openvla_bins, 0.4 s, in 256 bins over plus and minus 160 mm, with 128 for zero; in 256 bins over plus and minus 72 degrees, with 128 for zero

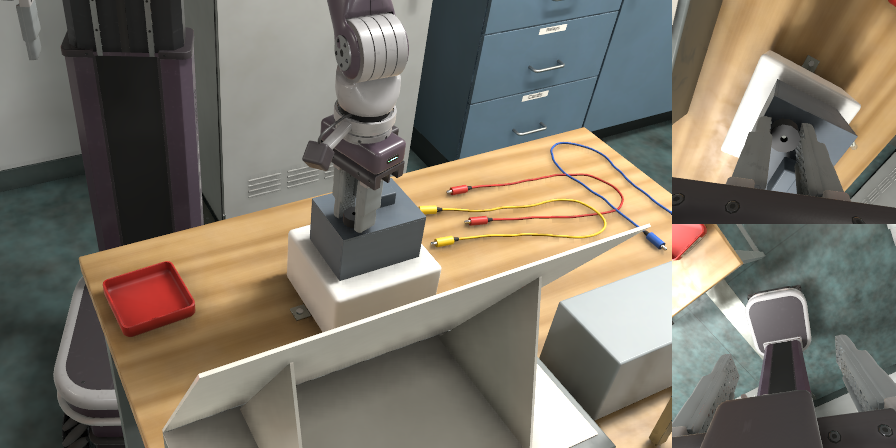R -441 -228 983, -7 76 65, -99 0 -10, 94. L 23 -14 953, -6 77 64, -69 -50 53, 26. Camera 777, 7 -76 -64

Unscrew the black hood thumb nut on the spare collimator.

128 128 128 128 128 128 255 128 128 127 133 73 82 0
